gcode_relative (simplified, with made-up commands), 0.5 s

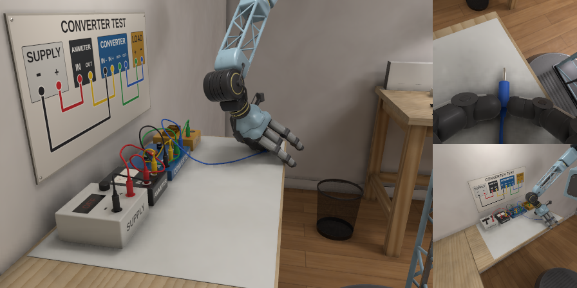R 445 -103 9, -38 -49 -79, -87 48 12, 5, tips 0 -17 158, 30 97 175, 0 12 160, -30 100 174. Camera 333 932 408, 24 -91 -35, -97 -26 0

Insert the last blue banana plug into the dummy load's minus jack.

G91 G1 X1.4 Y-0.2 Z18.3 A-0.7 B-1.2 C1.8 S0.0
M100 (thumb) 0.0 1.3 -0.1
M100 (middle) 0.0 -3.1 -0.9
M100 (ring) 0.0 -4.3 1.9
